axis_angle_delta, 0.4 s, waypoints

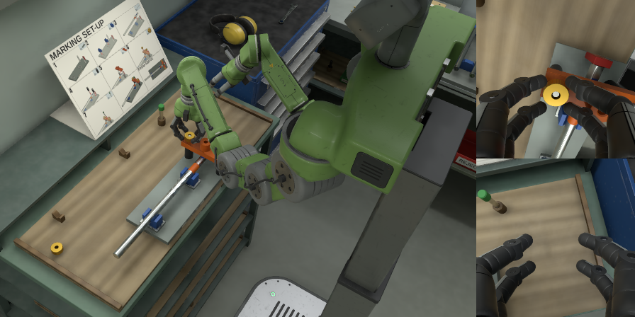R 552 -283 181, 48 -9 -87, -18 -98 0, 52, tips 19 -34 146, 18 35 147, -18 34 146, -18 -34 146. L 536 -71 134, 0 0 -100, -97 -26 0, 20, tips 18 18 147, 18 -18 146, -18 -18 147, -18 18 146. Base. Camera -74 878 1315, 28 -60 -75, -86 -51 10

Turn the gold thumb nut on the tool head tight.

right position: 0.0 0.0 0.0; rotation: -0.23 -0.09 0.97 0.5; thumb: 0.0 0.0 0.0; index: 0.0 0.0 0.0; middle: 0.0 0.0 0.0; ring: 0.0 0.0 0.0
left position: -0.1 0.0 -0.1; rotation: -0.07 -0.04 1.00 1.4; gripper: 1.4; thumb: 0.0 -0.5 0.0; index: 0.0 0.5 0.0; middle: 0.0 0.5 0.0; ring: 0.0 -0.4 0.0
base: 0.0 0.0 0.0
